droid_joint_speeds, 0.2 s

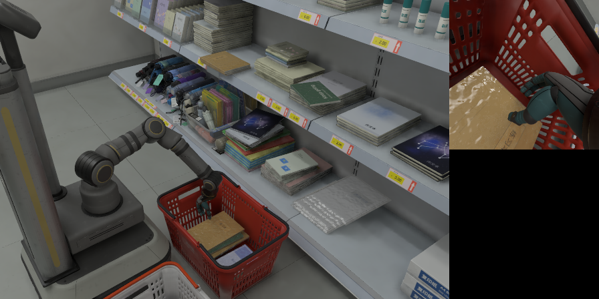R joints -16 77 -42 87 -100 -62 26, 458 -83 145, 0 -31 -95, 0 95 -31, 46, tips 13 10 105, 18 68 106, 4 69 105. Torso joints 9. Base. Camera -283 -1175 1378, 51 65 -56, 79 -61 0

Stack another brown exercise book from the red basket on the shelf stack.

[-0.12, 0.26, 0.04, -0.14, 0.06, 0.37, 0.13, 0.43, 0.000, 0.000, 0.000, 0.000, 0.000, 0.000, 0.000, 0.000, 0.000, 0.000, 0.000, 0.000, 0.00]
